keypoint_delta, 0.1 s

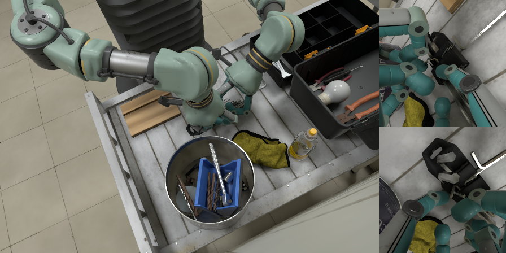R -21 606 294, 9 99 5, 66 -10 75, 10, tips 0 1 146, 17 10 108, -17 9 108. L -2 606 338, -65 65 -40, -27 30 92, 10, tips 0 -2 147, 16 -10 108, -16 -10 109. Base. Camera 643, -11 90 43, 99 12 0

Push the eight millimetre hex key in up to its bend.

R497497505497501496503500503t500500500i500500500m500500500 L499510500498507515504501493t500521509i500499500m500500500 B500500500
